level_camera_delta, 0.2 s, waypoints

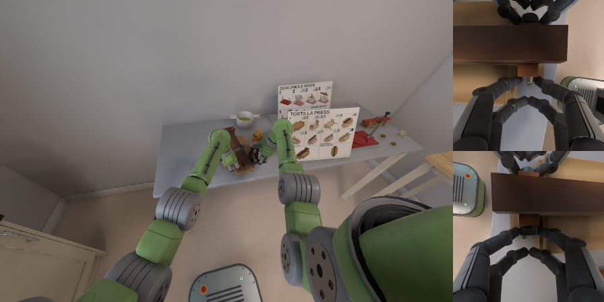R 161 661 541, -35 93 7, -32 -20 93, 26, tips 18 -21 147, 18 21 146, -18 8 142, -18 -8 142. L 38 661 497, 27 95 16, 33 6 -94, 19, tips 18 16 147, 18 -19 146, -18 -6 143, -18 6 143. Base. Camera 730, 0 74 68, 100 0 0

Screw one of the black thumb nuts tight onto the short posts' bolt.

R499500500534500512510t500494500i500507500m500512503r500488503 L500500500500500500485t500490496i503517494m500504498r500496498 B500500500
